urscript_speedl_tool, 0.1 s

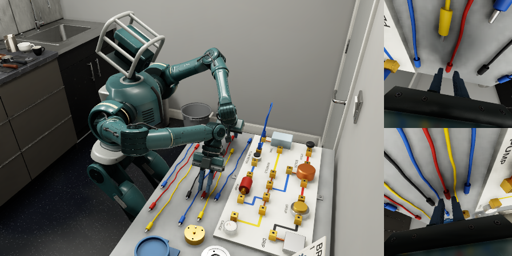R 30 810 856, -20 85 -49, 93 0 -37, 17. L 167 812 1201, 19 85 50, -93 -1 37, 24. Base. Camera 844, -1 54 84, 100 2 0

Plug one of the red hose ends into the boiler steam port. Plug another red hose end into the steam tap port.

speedl(in_tool([0.014, -0.003, 0.021, 0.00, 0.00, 0.00]), a=5) # right
rq_move(215) # right
speedl(in_tool([0.003, -0.004, 0.017, 0.00, 0.00, 0.00]), a=5) # left
rq_move(199) # left
set_base([0.000, 0.000, 0.00])
